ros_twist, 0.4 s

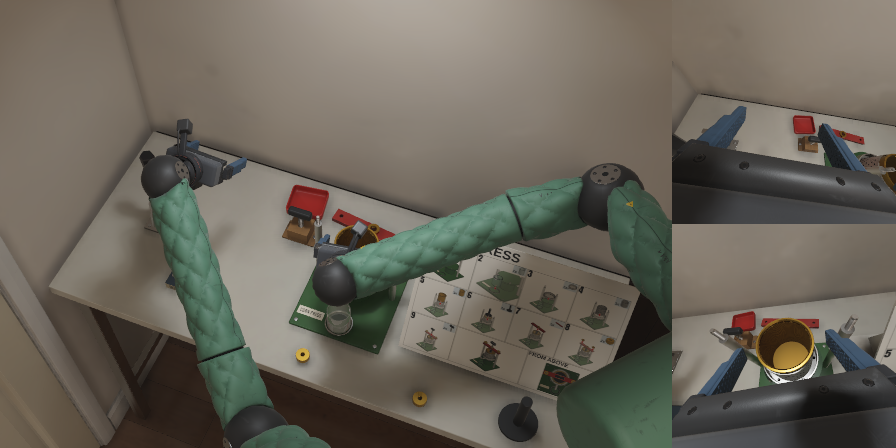R 782 157 1028, 71 -35 -61, -44 -90 0, 110. L 1005 395 1124, 65 -50 -57, -61 -79 -1, 101. Base. Camera -145 404 2482, 56 -12 -82, -23 -97 -1

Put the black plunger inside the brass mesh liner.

right_twist: {linear: {x: -0.044, y: -0.081, z: 0.146}, angular: {x: 0.00, y: 0.04, z: 0.34}}
right_gripper: {position: 0.110}
left_twist: {linear: {x: -0.188, y: -0.147, z: -0.051}, angular: {x: 0.02, y: 0.03, z: -0.31}}
left_gripper: {position: 0.094}
cmd_vel: {linear: {x: 0.000, y: 0.000}, angular: {z: 0.000}}
